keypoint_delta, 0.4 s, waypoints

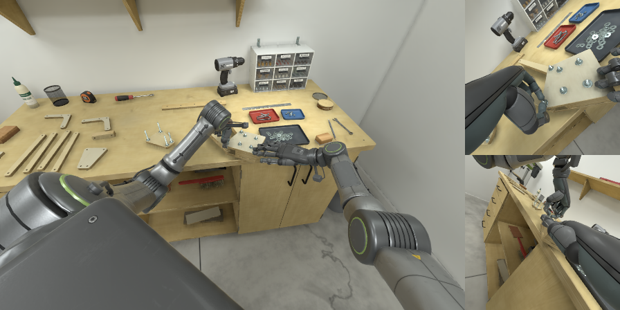R 175 634 565, -33 92 20, -80 -39 47, 27, tips 66 123 89, 30 164 123, 4 172 131, -20 166 123, -47 145 104. L -26 583 671, -1 100 0, -9 0 -100, 0, tips 20 -42 128, 22 -65 130, 8 -52 77, -12 -49 69, -25 -49 62. Camera 1545, 0 70 72, 100 0 0

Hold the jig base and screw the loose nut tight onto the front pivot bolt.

R498503501492496503516509489i500501499m503489508r500500500l500500500 L501502502491499504511499497t501494498i501505498m500499499r500498498l500499499
